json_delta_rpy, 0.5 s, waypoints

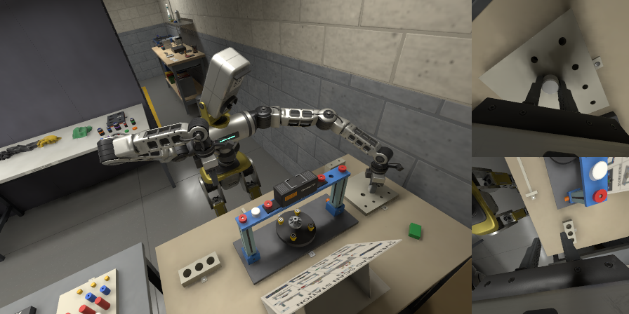R 311 -141 1146, 0 0 -100, 100 -7 0, 39. L 452 574 798, 0 0 -100, 71 -70 0, 30. Base. Camera 907 -229 1685, -75 24 -61, 41 90 -16

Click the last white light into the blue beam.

{"left": {"position": {"x": 2.1, "y": -6.1, "z": 45.4}, "grip": 0.17}, "base": {"forward": -0.1, "left": -0.1, "turn_left": 0.0}}
